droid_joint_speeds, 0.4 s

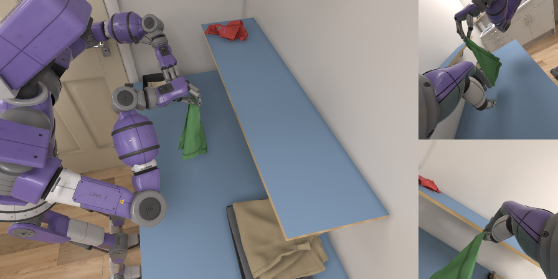R joints 75 17 -54 133 -5 -96 55, 503 21 1136, 63 16 -76, 76 8 64, 0, tips 14 38 125, 20 49 125, 4 47 125, -13 47 121. L joints 65 74 -36 102 -61 72 121, 439 276 1023, 5 -17 -98, -23 96 -18, 28, tips 15 -25 124, 21 -68 125, 4 -69 125, -13 -69 122. Torso joints 452. Base. Camera 416 -625 1700, 13 64 -76, 97 -23 -3

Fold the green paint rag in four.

[0.03, -0.27, -0.17, -0.22, -0.41, -0.23, 0.14, 1.00, 0.000, 0.000, 0.000, 0.000, 0.000, 0.000, 0.000, 0.000, 0.000, 0.000, 0.000, 0.000, 0.00, 0.00, 0.00, 0.00, 0.00, 0.00, 0.00, 0.71, 0.000, 0.000, 0.000, 0.000, 0.000, 0.000, 0.000, 0.000, 0.000, 0.000, 0.000, 0.000, 0.000, 0.000, 0.000, 0.000]
